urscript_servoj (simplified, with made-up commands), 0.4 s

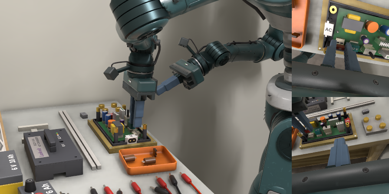R joints 7 30 -60 118 -9 -38 33, 362 27 99, 63 62 -46, 70 -71 1, 0. L joints 66 48 -100 114 -121 73 -63, 365 188 59, 5 4 -100, 69 -72 1, 17. Torso joints 508. Base. Camera -40 1138 451, 35 -89 -30, -93 -38 3
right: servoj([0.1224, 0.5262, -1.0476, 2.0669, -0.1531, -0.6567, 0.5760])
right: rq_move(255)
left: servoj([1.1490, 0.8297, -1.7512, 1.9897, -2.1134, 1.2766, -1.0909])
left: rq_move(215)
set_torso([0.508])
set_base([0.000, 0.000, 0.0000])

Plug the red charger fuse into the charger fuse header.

left: servoj([1.1269, 0.8117, -1.7678, 1.9755, -2.1680, 1.2717, -1.0638])
left: rq_move(233)
